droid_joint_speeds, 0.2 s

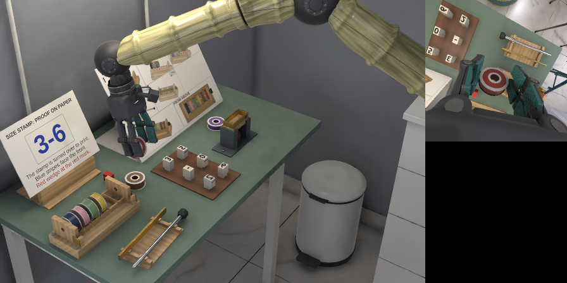R joints 127 13 4 61 -5 -80 23, 897 -338 205, -22 12 -97, 47 88 0, 55. Torso joints 562. Camera 754 986 1153, -2 -81 -58, -100 3 0

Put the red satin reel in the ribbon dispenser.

[0.06, -0.08, -0.13, 0.08, 0.17, 0.30, 0.57, 0.60, 0.000]
